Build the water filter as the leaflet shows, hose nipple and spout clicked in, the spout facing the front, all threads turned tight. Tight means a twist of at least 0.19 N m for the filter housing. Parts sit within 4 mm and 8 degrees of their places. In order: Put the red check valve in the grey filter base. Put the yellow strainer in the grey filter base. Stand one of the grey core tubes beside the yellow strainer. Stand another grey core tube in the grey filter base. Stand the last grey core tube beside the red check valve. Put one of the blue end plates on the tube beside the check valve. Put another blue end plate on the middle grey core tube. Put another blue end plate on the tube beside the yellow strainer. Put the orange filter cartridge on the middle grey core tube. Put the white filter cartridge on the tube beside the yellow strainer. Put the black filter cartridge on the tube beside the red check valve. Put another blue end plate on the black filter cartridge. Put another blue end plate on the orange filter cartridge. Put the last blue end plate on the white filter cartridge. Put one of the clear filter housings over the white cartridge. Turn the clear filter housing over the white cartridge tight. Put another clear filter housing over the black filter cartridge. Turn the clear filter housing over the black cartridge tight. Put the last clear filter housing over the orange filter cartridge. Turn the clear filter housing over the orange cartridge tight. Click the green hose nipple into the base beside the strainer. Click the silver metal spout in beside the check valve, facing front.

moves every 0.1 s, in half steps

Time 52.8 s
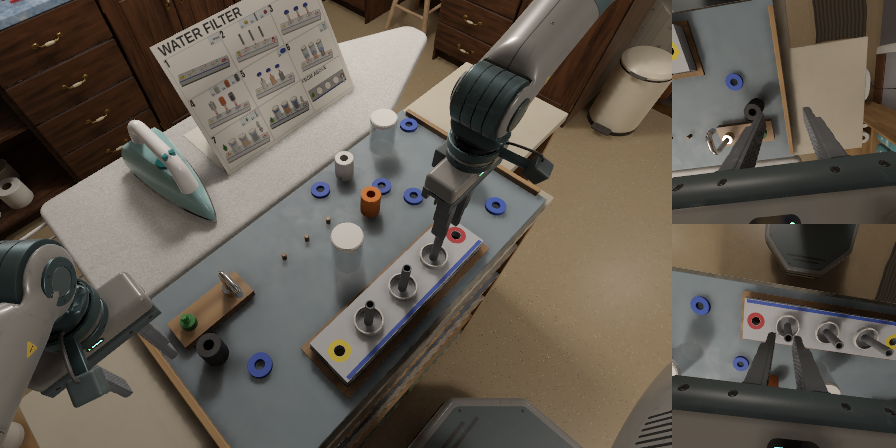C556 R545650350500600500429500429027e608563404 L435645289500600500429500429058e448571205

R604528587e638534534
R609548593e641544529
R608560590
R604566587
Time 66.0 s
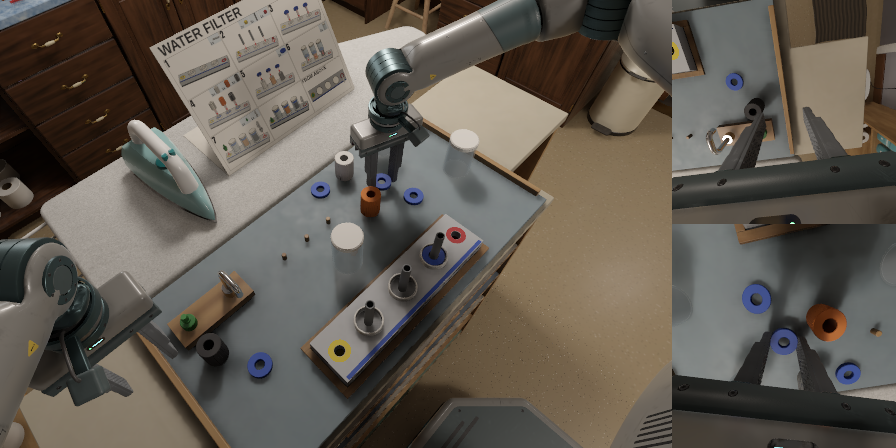C556 R521679396500600500410500457041e603584406 L435645290500600500429500429058e448571205

R506384471e505436495
R509386440e503428490
R508404405
R511424379
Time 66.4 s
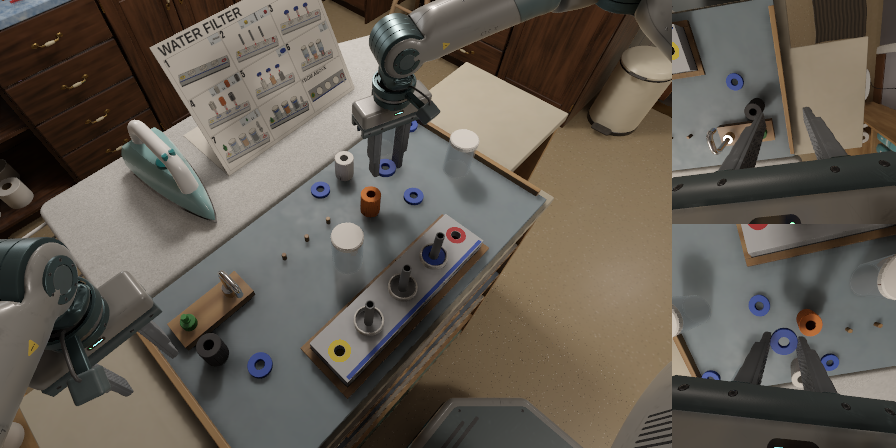C556 R522660389500600501410500457041e604573405 L435645290500600500429500429058e448571205

R512442362
R514454354
R515466350
R514474348e447470473
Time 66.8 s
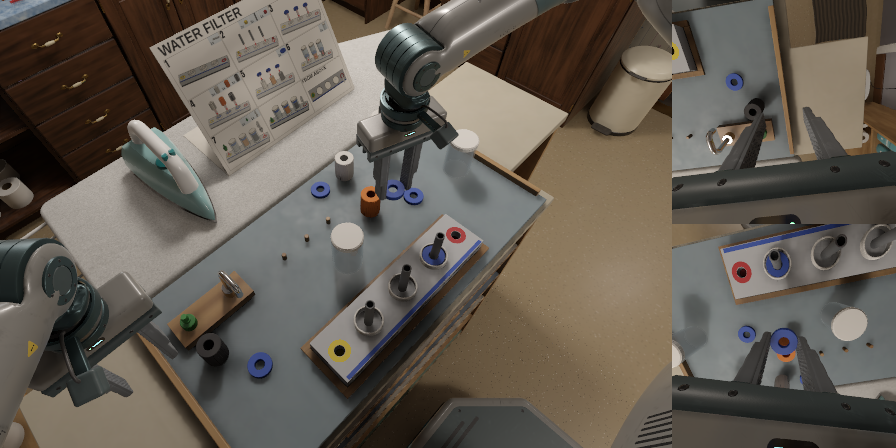C556 R524652367500600501410500457041e600566401 L435645289500600500429500429058e448571205

R514482348e440472469
R513490350e432474462
R512500362e432482462
R513508379
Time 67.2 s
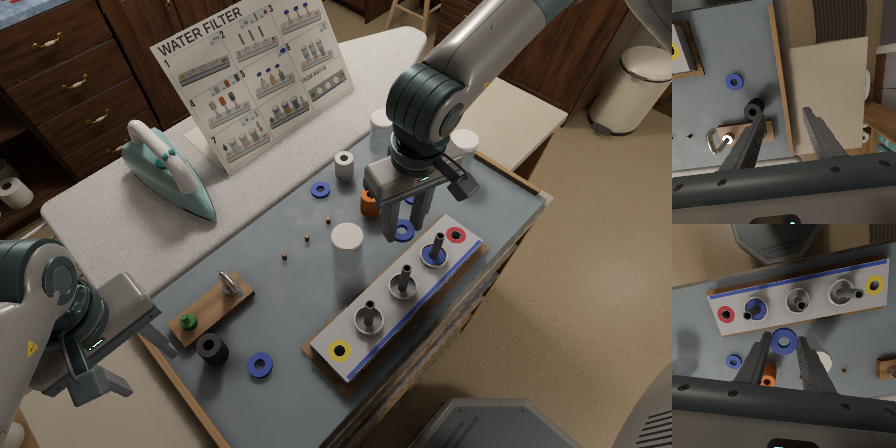C556 R526650344500600501410501457041e590561395 L435645289500600500429500429058e448571205

R510518411
R508522442
R506518471
hold
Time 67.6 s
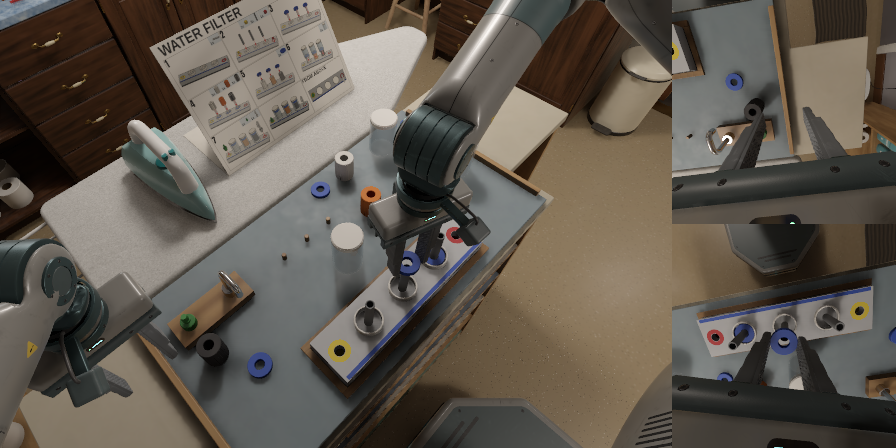C556 R527652333500600501410501457041e583562392 L435645289500600500429500429058e448571206

hold
hold
hold
R502500499
R502504499
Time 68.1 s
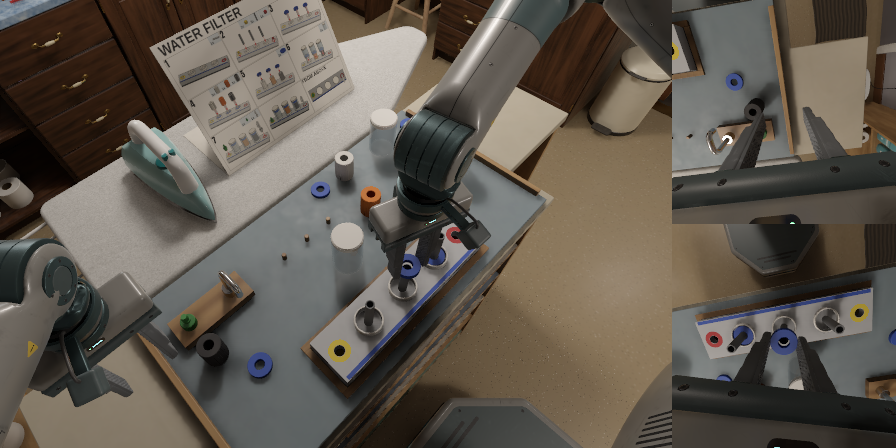C556 R527653332500600500410500457041e582562392 L435645289500600500429500429058e448571205

R502508499
R502512499
R502516499
R502522499
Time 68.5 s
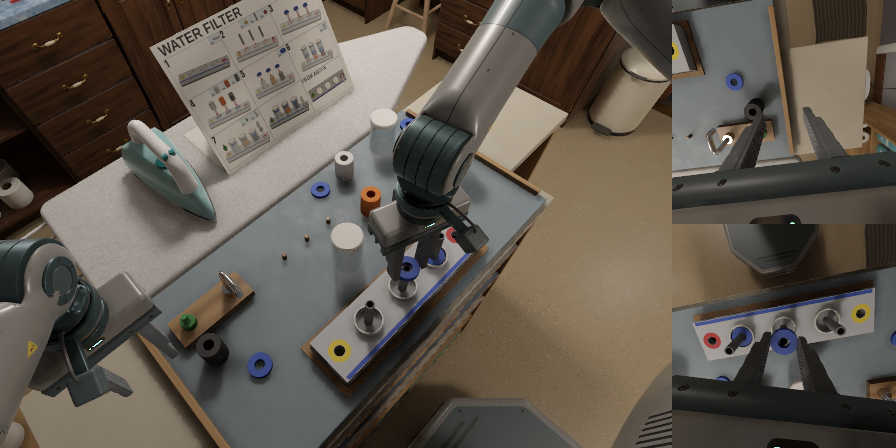C556 R527655332500600500410500457041e582563392 L435645289500600500429500429058e448571205

R504536499
R504550501
R504560501
R502562501e487540503
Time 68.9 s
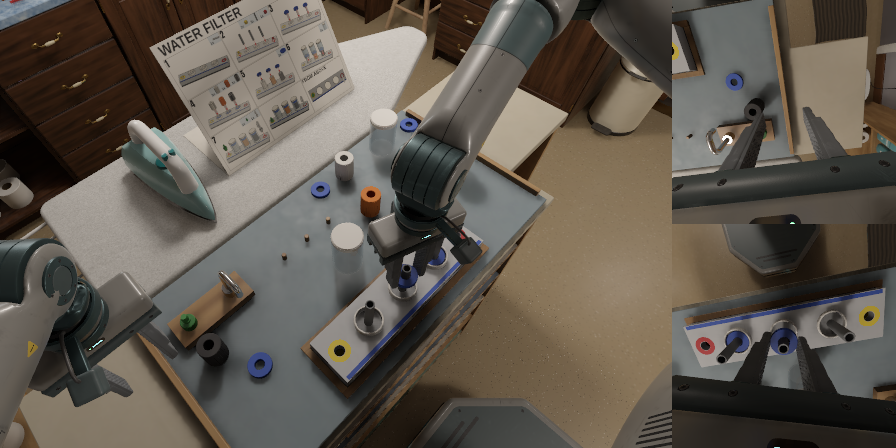C556 R527663332501600500410501457041e580568392 L435645289500600500429500429058e448571205

R502556499499500502500e491534504
R502544499
R504530499
R504518501
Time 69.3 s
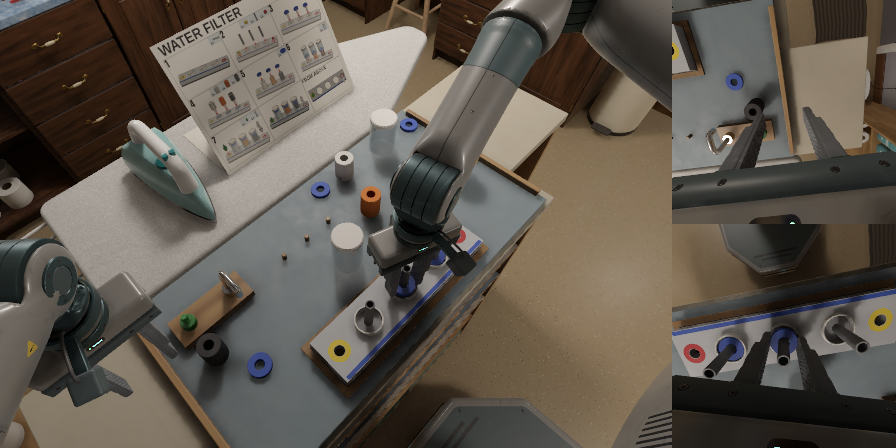C556 R527671332500600500410500457041e579572392 L435645289500600500429500429058e448570205

hold
hold
R502500501
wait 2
R502498499500500500512
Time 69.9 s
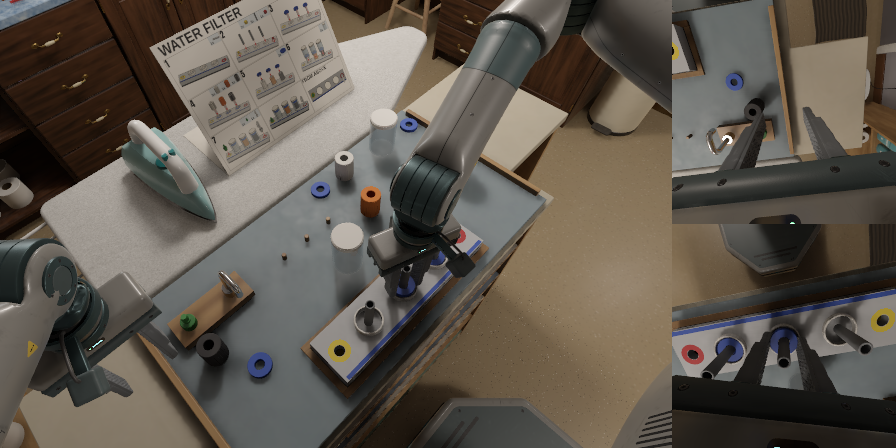C556 R527671332500600500410500457041e579573392 L435645289500600500429500429058e448570205

hold
hold
hold
R502488501
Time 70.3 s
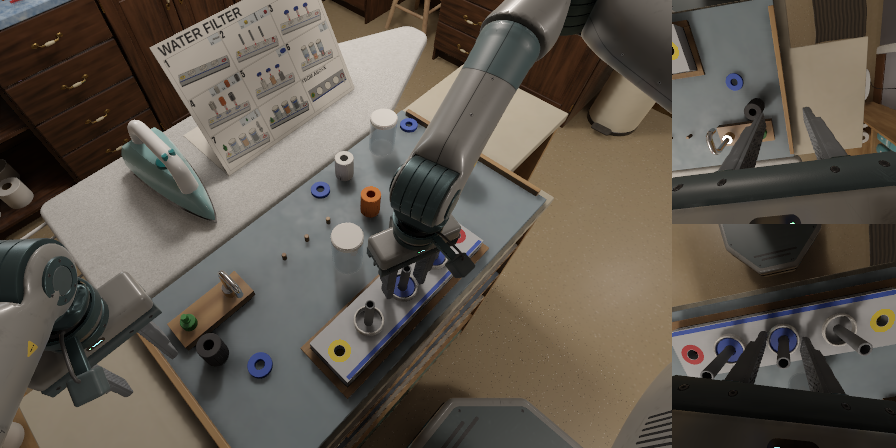C556 R527671332500600500410500457053e578573392 L435645289500600500429500429058e448570205

R501470502500502500500
R497446512500506500500
R489424524500508500500
R474418549500510500506
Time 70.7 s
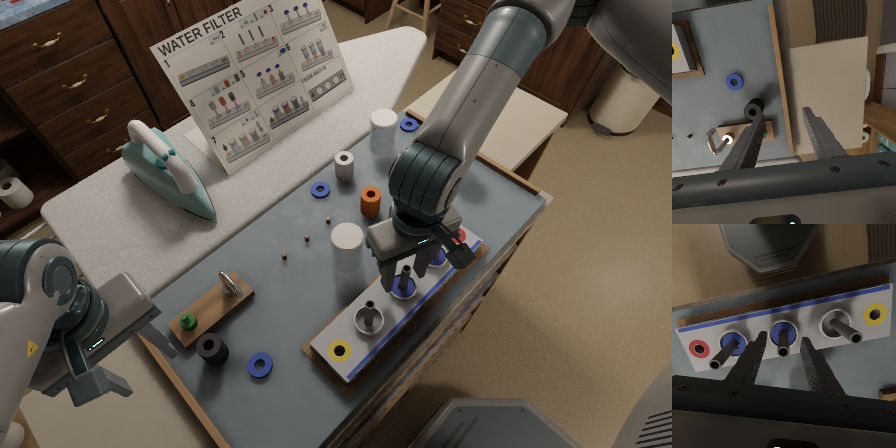C556 R526667332500600500409500458053e580569392 L435645289500600500429500429058e448570205

R459424574500510500500
R446442595500512500500e526480509
R438462609500512500500e518496509
R434482617500512500500e509508507
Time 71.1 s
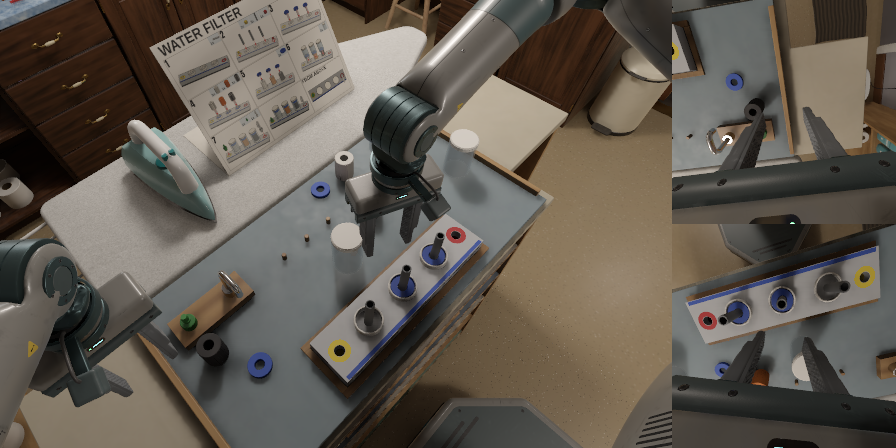C556 R518655346500600500406500465059e585565394 L435645289500600500429500429058e448571205

R434498618502510501500
R434510618501510502500
R434520618501512502500
R434530617501512502500
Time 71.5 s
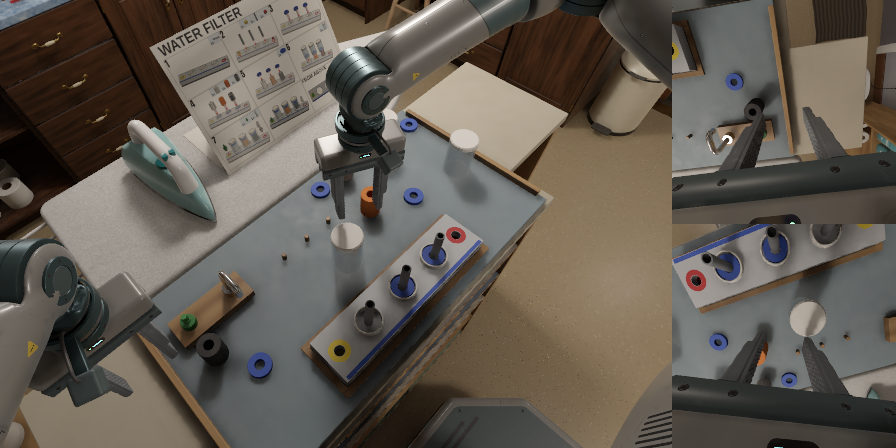C556 R508655362500600499405500469059e584569395 L435645289500600500429500429058e448571205

R435538615502512501500
R435548613502510501500
R438556609502510501500
R445564599502512501500
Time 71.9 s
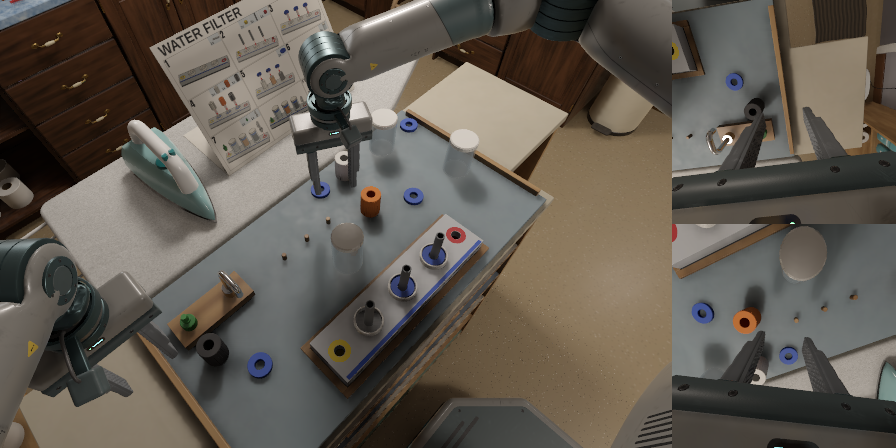C556 R496662382501600499403500476059e579578393 L435645289500600500429500429058e448571205

R454568583501512502500
R466564561503512503500
R478554540503510503500
R490538520504508501500
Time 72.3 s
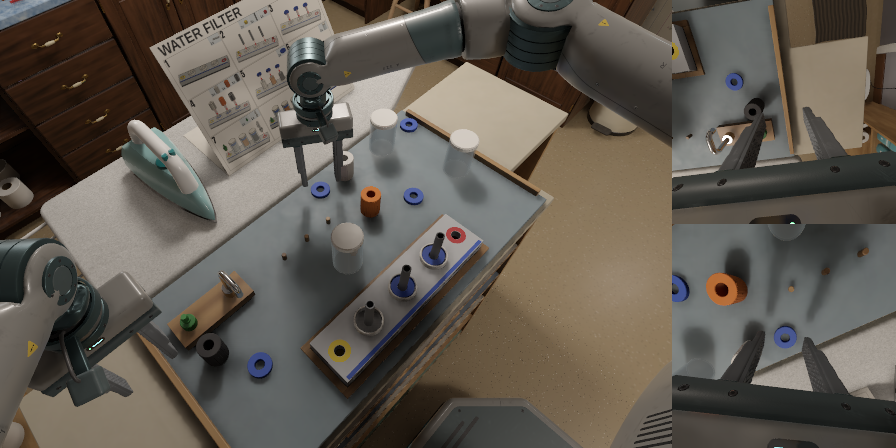C556 R489672393500600499402500482059e573587390 L435645290500600500429500429058e448571205

R497520510502506501500
hold
R502502501
hold
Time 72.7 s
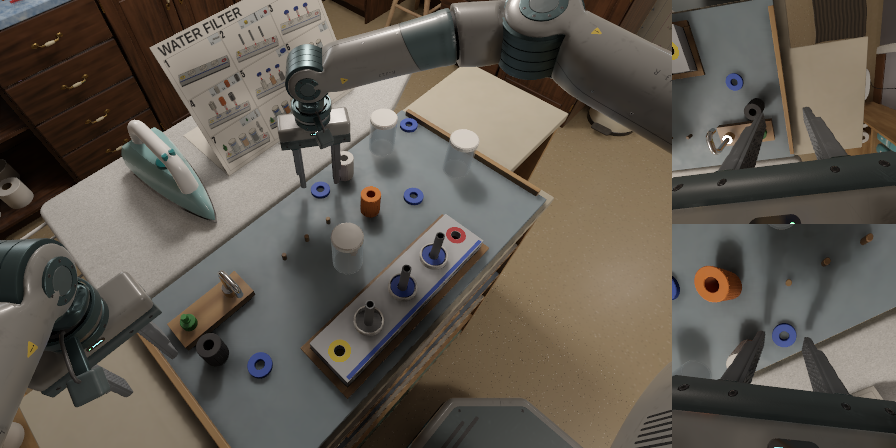C556 R488675394500600500401500485059e572589389 L435645289500600500429500429058e448571205

hold
hold
R502514499e490510493
R502530501e490520493
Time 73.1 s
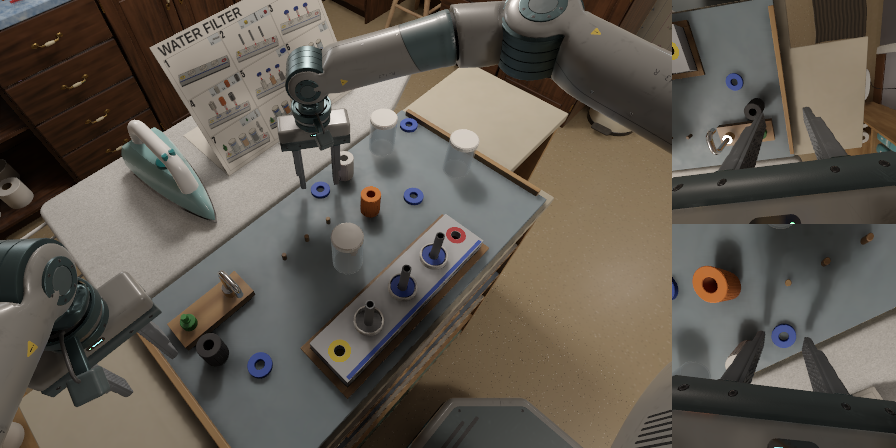C556 R488676394500600500401500485059e572589389 L435645289500600500429500429058e448571205

R502538501e486526490
R504536499e490522493
R502524499e491518493 Le498506506
R502512499
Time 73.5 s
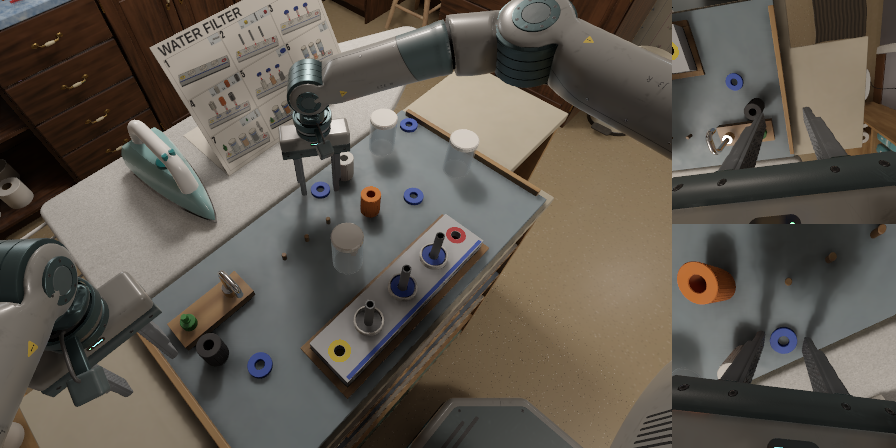C556 R488681394500600500401500485059e571591388 L435645290500600500429500429058e448571205

hold
hold
hold
R504498501500500500475
hold
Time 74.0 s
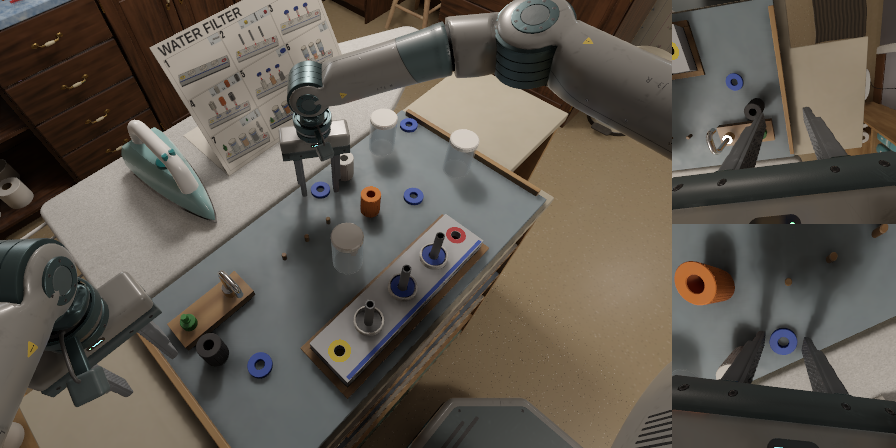C556 R488682394500600500401500485044e570592388 L435645289500600500429500429058e448571205

hold
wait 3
R502498499499500502504
R502494499
R503478497
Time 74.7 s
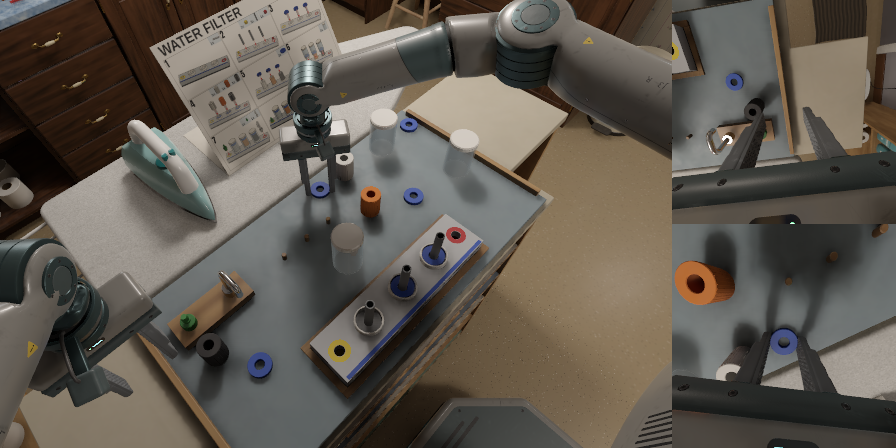C556 R488682394500600500401500485041e571592388 L435645289500600500429500429058e448571205

R506456493500498500500
R510428480
R516408459500496500500
R521398433500496500500
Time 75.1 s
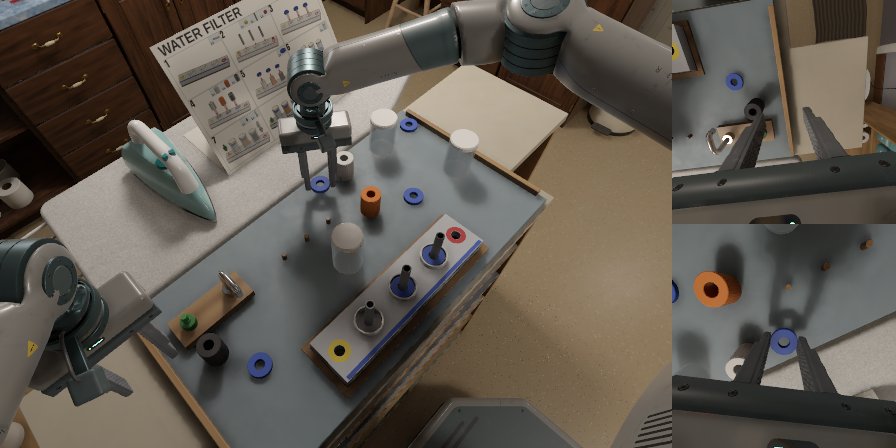C556 R488674392500600500401500484041e573586390 L435645290500600500429500429058e448571205

R530400409500496500500
R535412389500496500500
R538426378498496499500
R541438370499496498500e505444491
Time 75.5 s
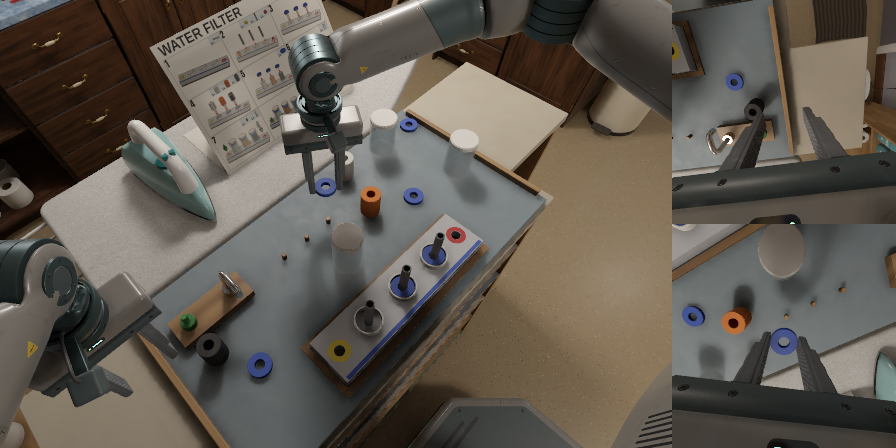C556 R493659377499600501402499482041e577575391 L435645289500600500429500429058e448571205

R542448364499496498500e499450487
R544458359499496498500e491452481
R544464357498496499500
R544472357498496499500
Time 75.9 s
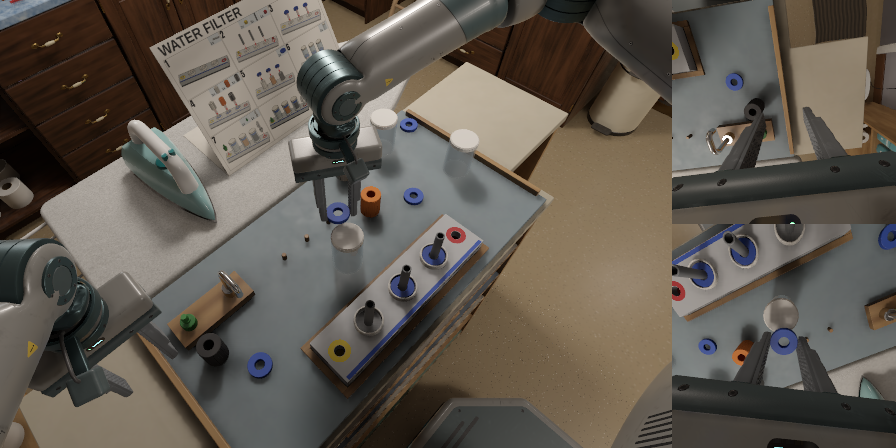C556 R499653358500600501402500480041e576566389 L435645289500600500429500429058e448571205

R545478355498496499500
R545486355498496499500
R544494357498496499500e457478459
R541502370498496499500
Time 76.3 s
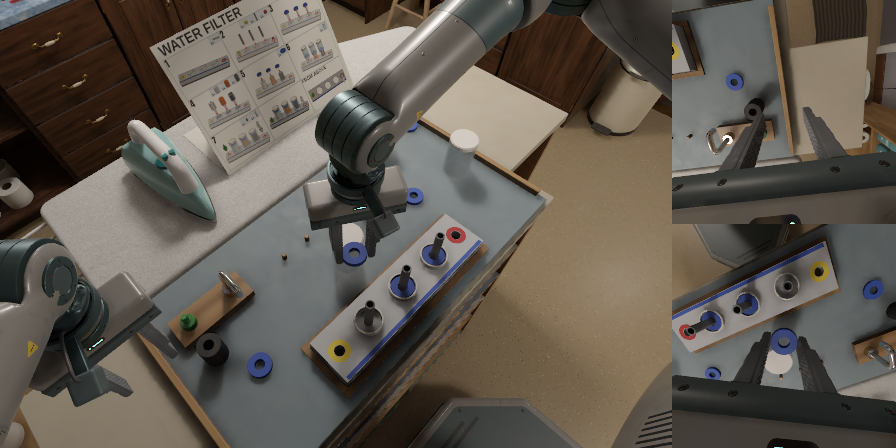C556 R506650333499600500403500477041e572561384 L435645289500600500429500429058e448571205

R536510387498496499500
R527518418498496499500
R520522445498496499500
R512518472
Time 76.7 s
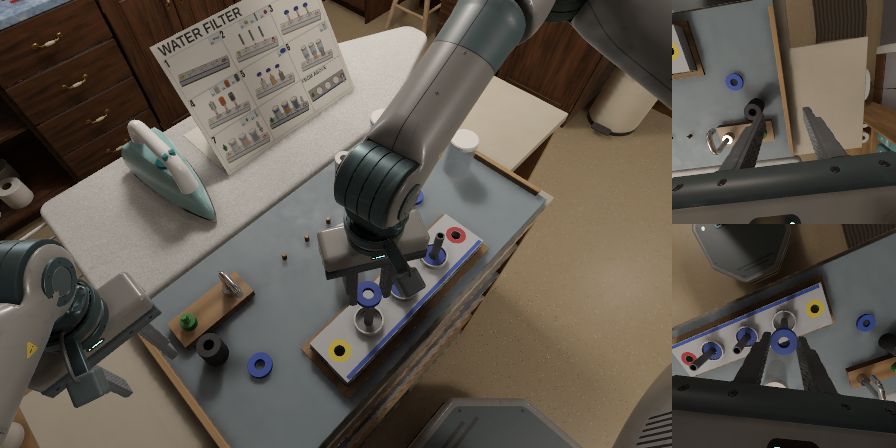C556 R511652318500600500403500475041e566560378 L435645289500600500429500429058e448571206

hold
hold
hold
hold
R502500499
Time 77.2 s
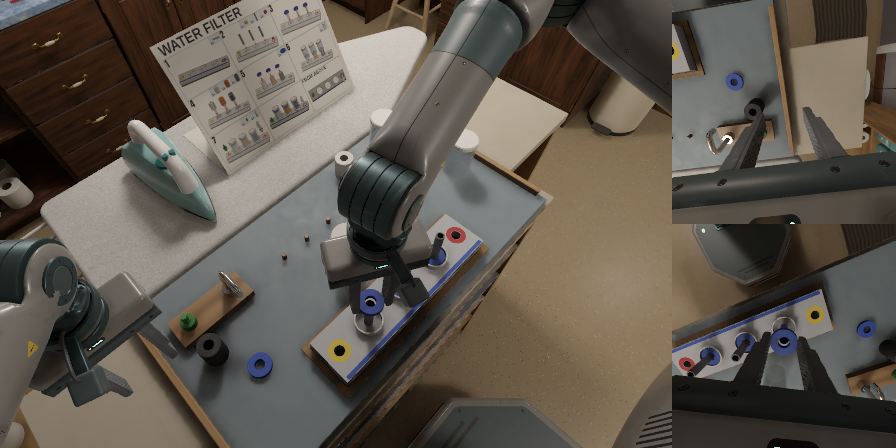C556 R511653316500600500403500475041e565561378 L435645289500600500429500429058e448571206

R502502501
R502508501
R502512501
R504516499
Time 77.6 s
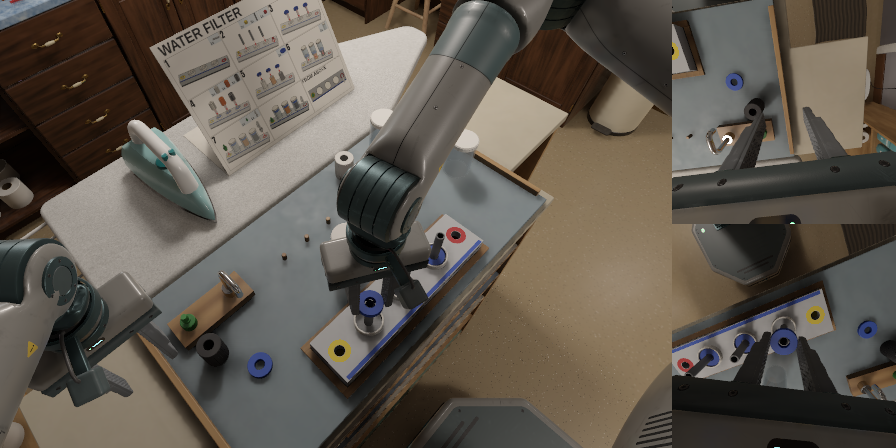C556 R511655316500600500403500475041e565562378 L435645289500600500429500429058e448571205

R504522499
R504536499
R502548501
R502558501
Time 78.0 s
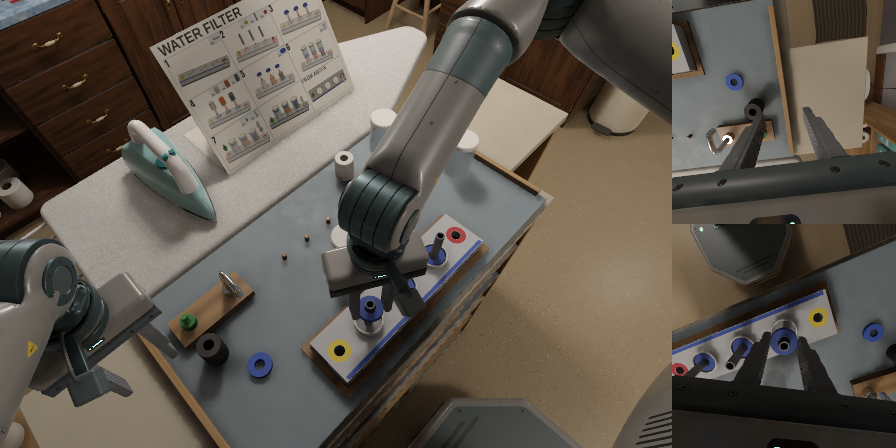C556 R511661316500600500403500475041e564565378 L435645289500600500429500429058e448571205

R502562501e485536496
R504556499e485532494
R502544499e487528494
R502530499
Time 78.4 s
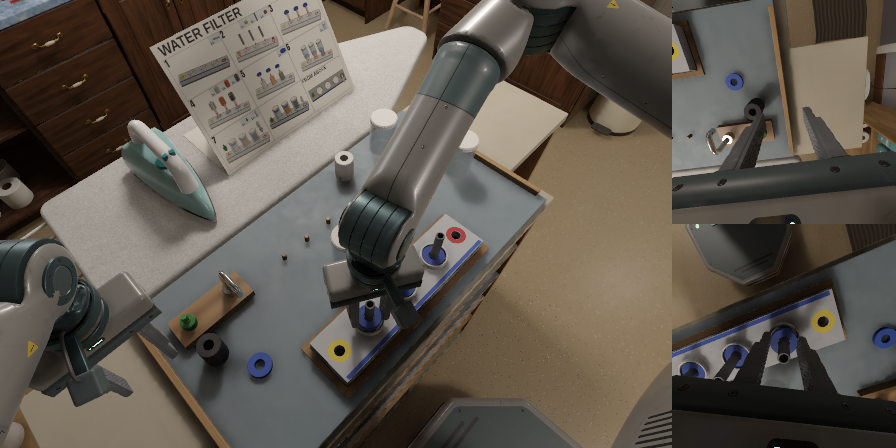C556 R511669316500600500403500475041e562570378 L435645289500600500429500429058e448571205

R502518501
R504510501
hold
hold
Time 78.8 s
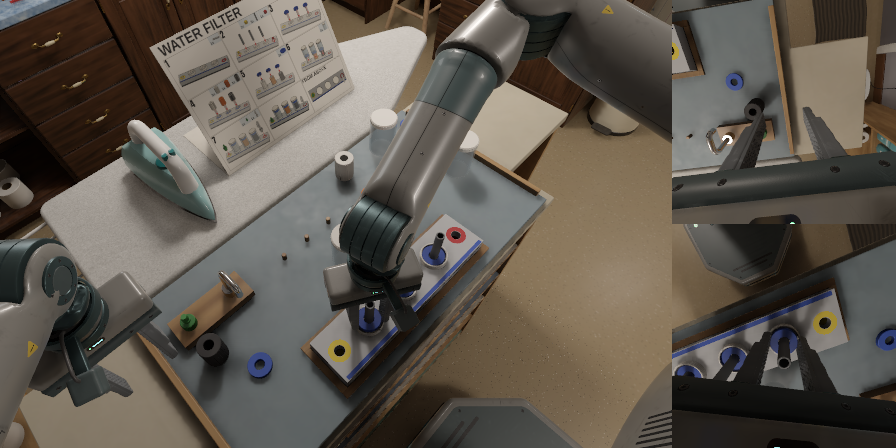C556 R511671316500600500403500475041e561572378 L435645289500600500429500429058e448571205

hold
R502498499502500501512
hold
hold
hold
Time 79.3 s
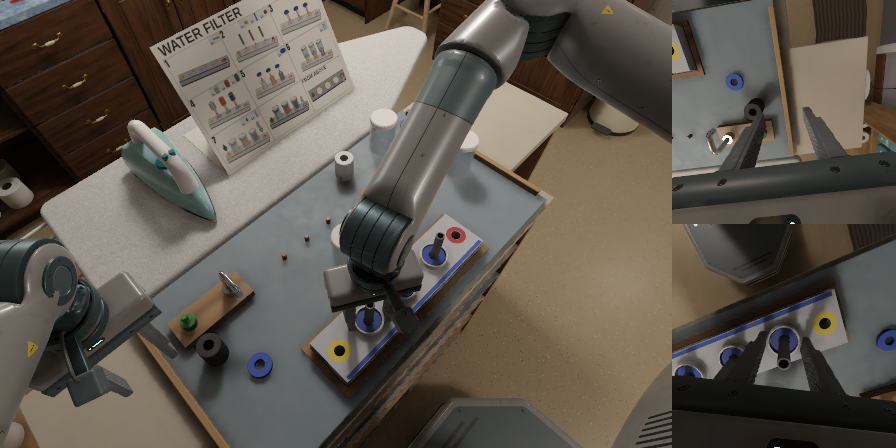C556 R511671316500600500403500475053e561572377 L435645289500600500429500429058e448571205

R504494501500498500500
R503480503500494500500
R504460507500490500500
R505440526500486500500
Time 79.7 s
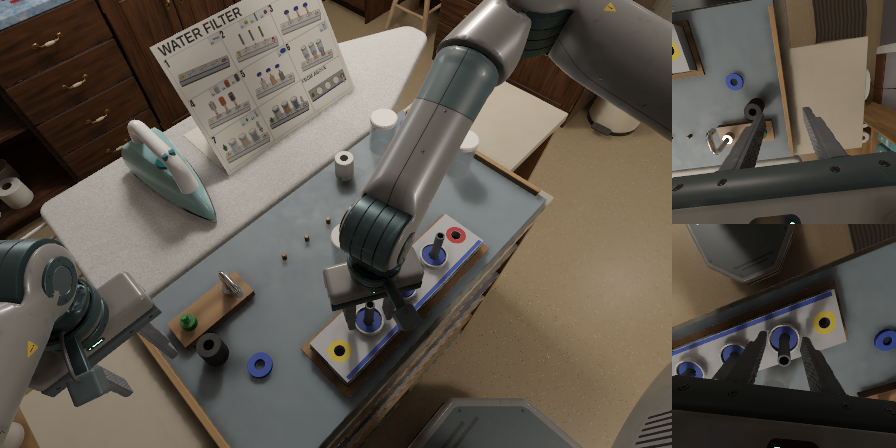C556 R511669316500600500404500472053e562571378 L435645289500600500429500429058e448571205

R507426550500482500505
R507426579500480500500
R511434603500478500500
R513448618500478500500
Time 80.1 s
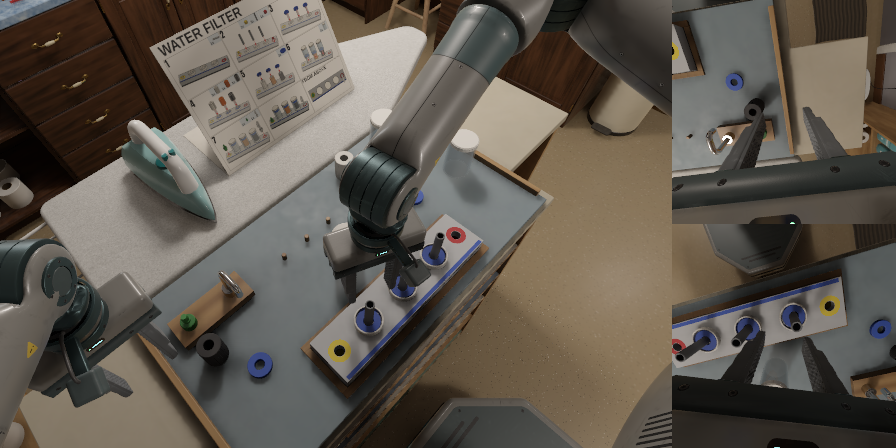C556 R512658326500600500407500463058e570565384 L435645289500600500429500429058e448571206

R512462628500478500500
R513474632500478500500e577502553
R512484634500478500500e570508547
R512494634500478500500
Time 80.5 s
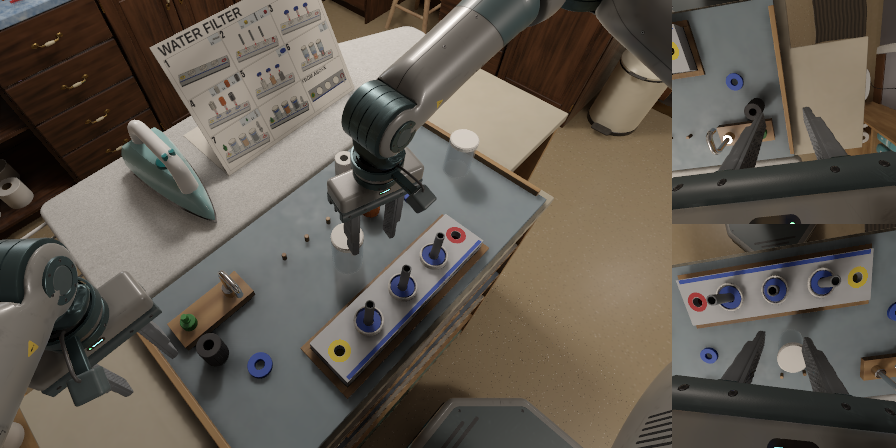C556 R513653347500600500412500452058e582565392 L435645290500600500429500429058e448571205

R512502636500478500500
R514514635502478501500
R513524630502478501500
R511536615502478501500
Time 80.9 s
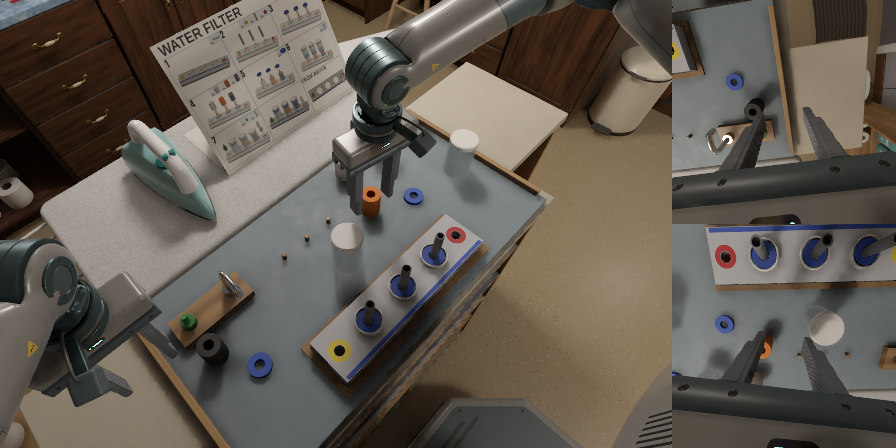C556 R514655368500600500419500441058e592569399 L435645290500600500429500429058e448571205

R511544594502478501500
R507544562502478501500
R506540537502480501500
R503524518502486501500
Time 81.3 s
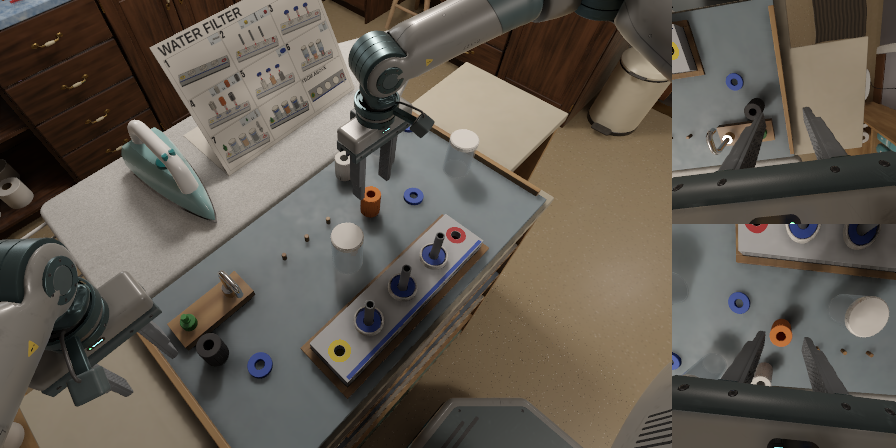C556 R515661380500600500426500433058e595575402 L435645290500600500429500429058e448571205

hold
R503504503500496500500
hold
hold
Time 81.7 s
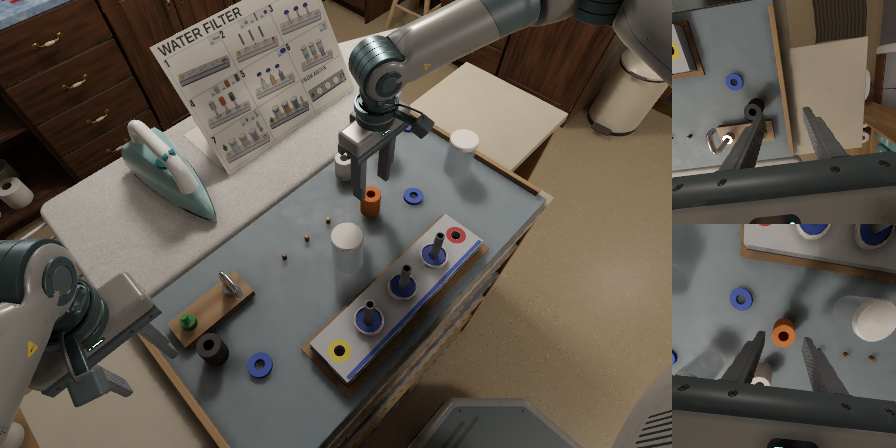C556 R515664381500600500429500430058e595576402 L435645289500600500429500429058e448571205

R502498499
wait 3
R502496499
hold
hold
R502516499e492508498
